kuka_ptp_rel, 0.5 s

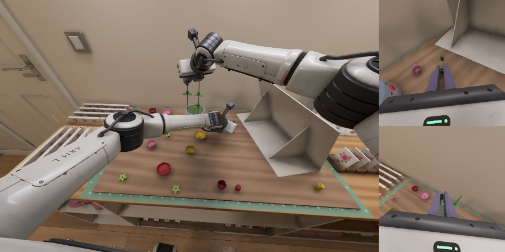R joints 100 -1 -97 54 -105 47 37, 721 108 266, 68 36 -64, 47 -88 0, 11. L joints 75 -3 -100 52 -134 32 50, 688 -131 37, 65 -41 -64, -53 -85 0, 12. Torso joints 307. Base. Camera 151 12 520, 71 11 -69, 15 -99 0

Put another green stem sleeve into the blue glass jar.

R: PTP_REL {A1 -2.20, A2 0.26, A3 -1.48, A4 0.94, A5 -2.55, A6 -2.08, A7 2.27}
R: GRIP(26.4)
L: GRIP(7.4)
